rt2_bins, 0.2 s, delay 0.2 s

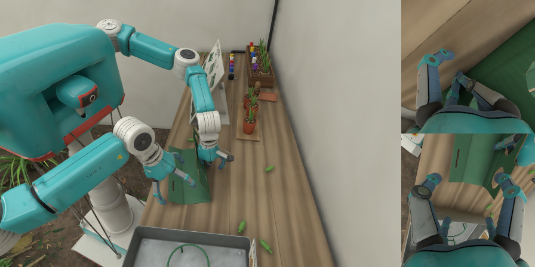R 489 -77 142, 20 26 -94, 98 0 20, 116, tips 0 -64 123, 65 0 124, 0 65 123, -64 0 123. L 530 102 22, 3 0 -100, 50 -87 1, 0, tips 0 -19 114, 40 0 123, 0 -25 132, -20 0 131. Camera 728 -400 656, -32 69 -65, 91 41 -1

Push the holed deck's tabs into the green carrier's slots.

0 129 134 133 122 132 106 21 128 128 128 128 128 128 128 128 128 128 128 128 128 128 128 128 128 128 255 128 128 128 128 128 128 128 128 128 128 128 128
